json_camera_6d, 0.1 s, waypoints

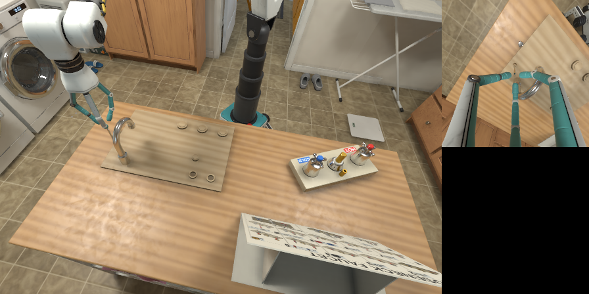R -379 -82 708, -4 59 81, 100 4 3, 21, tips 0 -17 199, 15 8 199, -15 9 199. Base. Camera 698, 5 -59 -81
{"arm": {"position": [-0.379, -0.082, 0.708], "rotation": [0.017, -0.809, 0.588, 0.999, 0.040, 0.026], "gripper": 0.021, "thumb": [0.000, -0.017, 0.199], "index": [0.015, 0.008, 0.199], "middle": [-0.015, 0.009, 0.199]}, "base": [0.000, 0.000, 0.000]}

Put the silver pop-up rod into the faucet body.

{"arm": {"position": [-0.379, -0.080, 0.711], "rotation": [0.021, -0.807, 0.590, 0.999, 0.046, 0.028], "gripper": 0.021, "thumb": [0.000, -0.017, 0.200], "index": [0.015, 0.008, 0.199], "middle": [-0.015, 0.009, 0.199]}, "base": [0.000, 0.001, 0.000]}
